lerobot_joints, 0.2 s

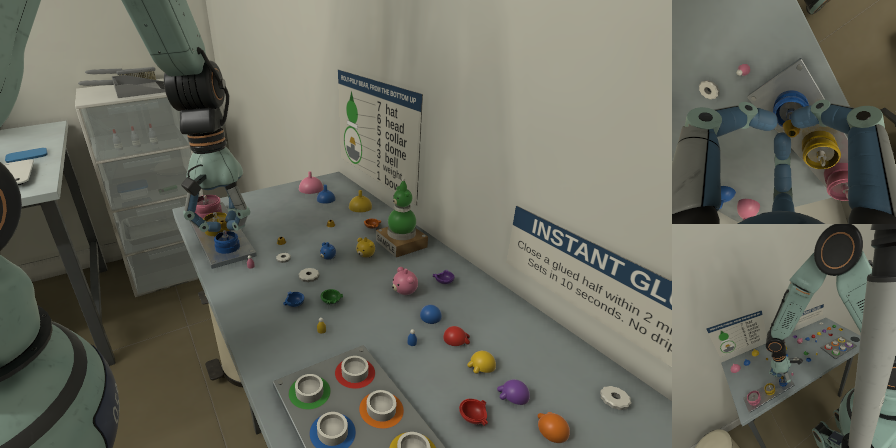R joints -40 20 126 -21 30 -56, 277 232 854, 2 -8 -100, -42 90 -8, 18, tips 0 -16 131, 16 7 132, -16 7 131. Torso joints 239. Base. Camera 145 -501 1239, 38 79 -47, 89 -45 -4
{"j1.pos": -40.2, "j2.pos": 20.2, "j3.pos": 126.2, "j4.pos": -21.1, "j5.pos": 29.8, "j6.pos": -56.5, "grip.pos": 13, "thumb_x.pos": 0.0, "thumb_y.pos": -16.2, "thumb_z.pos": 130.7, "index_x.pos": 16.1, "index_y.pos": 7.1, "index_z.pos": 131.6, "middle_x.pos": -16.2, "middle_y.pos": 7.4, "middle_z.pos": 131.5, "t1.pos": 239.3, "forward.pos": 0.0, "left.pos": 0.0, "turn_left.pos": 0.0}

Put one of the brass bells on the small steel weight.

{"j1.pos": -40.1, "j2.pos": 20.7, "j3.pos": 126.4, "j4.pos": -21.5, "j5.pos": 29.2, "j6.pos": -56.0, "grip.pos": 3, "thumb_x.pos": 0.0, "thumb_y.pos": -16.0, "thumb_z.pos": 130.6, "index_x.pos": 12.1, "index_y.pos": 6.9, "index_z.pos": 130.5, "middle_x.pos": -12.1, "middle_y.pos": 6.7, "middle_z.pos": 129.6, "t1.pos": 239.3, "forward.pos": 0.0, "left.pos": 0.0, "turn_left.pos": 0.0}
